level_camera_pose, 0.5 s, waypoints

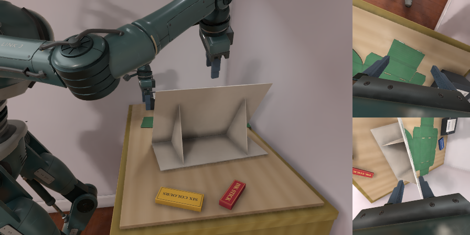R 101 115 633, 10 84 53, -18 -51 84, 40. L -143 352 1013, 0 100 0, -26 0 97, 110. Base. Camera 1237, 0 39 92, 100 0 0
R525529408510584553482449584040 L464588503500600500474500597110 B500500500

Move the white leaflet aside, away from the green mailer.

B531480506
